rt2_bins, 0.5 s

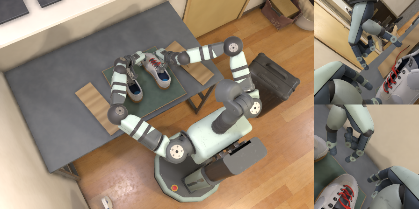R 563 -17 928, 10 6 -99, 99 4 11, 56, tips 14 -7 104, 13 87 104, 5 37 62, -8 34 55. L 597 63 927, 5 -29 -95, -27 92 -30, 9, tips 13 -24 104, 13 -55 105, 5 -37 63, -8 -34 56. Base. Camera -35 455 2260, 26 -23 -94, -52 -85 6

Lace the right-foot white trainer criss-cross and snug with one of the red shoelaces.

0 128 128 127 125 128 128 107 127 136 129 127 119 129 128 128 128 128 128 128 128 128 128 128 128 128 225 128 128 128 128 128 128 128 128 128 128 128 128 128 128 128
